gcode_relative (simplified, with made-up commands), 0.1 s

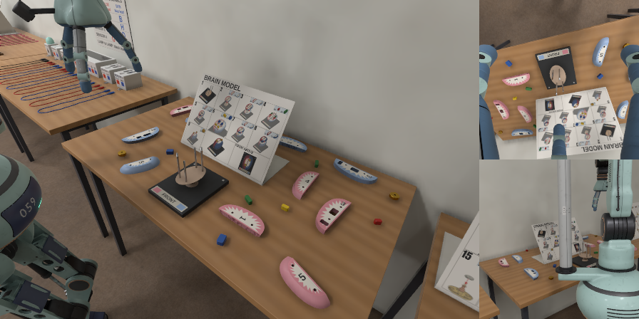R 344 31 416, 0 0 -100, 0 100 0, 142, tips 0 -82 147, 71 41 147, -71 41 147. Base. Camera 554 -560 598, 14 80 -58, 99 -14 4

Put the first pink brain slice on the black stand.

M100 (base) 11.7 13.6 0.0
